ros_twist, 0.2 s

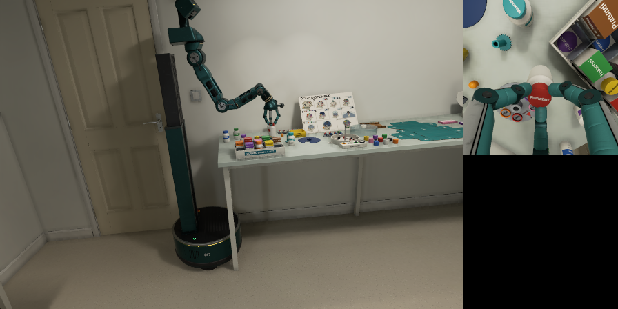R 535 -69 1001, 1 0 -100, -98 -22 -1, 27, tips 0 -23 152, 18 10 152, -20 11 152. Base. Camera 169 -1840 1396, 4 95 -31, 99 -7 -9

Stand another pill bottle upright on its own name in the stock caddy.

twist: {linear: {x: -0.150, y: -0.122, z: 0.114}, angular: {x: -0.01, y: 0.03, z: -0.47}}
gripper: {position: 0.012}
thumb: {thumb_x: 0.000, thumb_y: 0.000, thumb_z: 0.000}
index: {index_x: 0.000, index_y: 0.000, index_z: 0.000}
middle: {middle_x: 0.000, middle_y: 0.000, middle_z: 0.000}
cmd_vel: {linear: {x: 0.000, y: 0.000}, angular: {z: 0.00}}
